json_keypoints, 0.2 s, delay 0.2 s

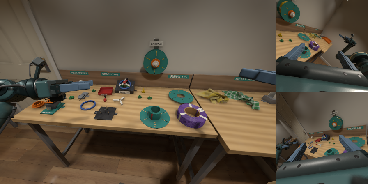R 317 -346 1223, 92 38 -7, 36 -91 -19, 110. L 457 118 1152, 20 -98 -7, -90 -21 37, 110. Base. Camera 117 -13 1321, 84 -12 -54, -14 -99 0
{"right": {"points": [205.8, -391.2, 1230.9, 293.0, -286.3, 1234.6, 340.0, -405.1, 1210.5]}, "left": {"points": [433.7, 235.8, 1160.2, 398.3, 105.0, 1175.9, 516.0, 131.9, 1127.5]}, "base": [0.0, 0.0, 0.000]}

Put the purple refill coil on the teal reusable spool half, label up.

{"right": {"points": [206.1, -390.9, 1231.0, 293.4, -286.0, 1234.6, 340.4, -404.7, 1210.5]}, "left": {"points": [434.1, 236.2, 1159.9, 398.7, 105.3, 1175.7, 516.3, 132.2, 1127.3]}, "base": [-6.0, -31.6, 0.020]}
